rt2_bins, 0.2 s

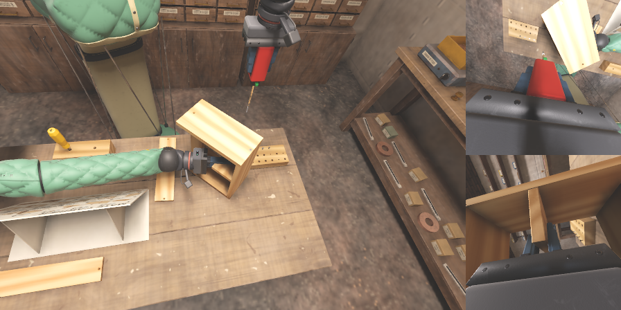R 676 107 158, 58 81 0, 0 0 -100, 15. L 603 219 480, 0 1 -100, -42 -91 -1, 42. Base. Camera 950 -182 868, -35 39 -85, 58 80 13

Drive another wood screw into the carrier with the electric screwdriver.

0 128 128 128 128 128 128 255 107 92 146 128 128 128 181 128 128 128
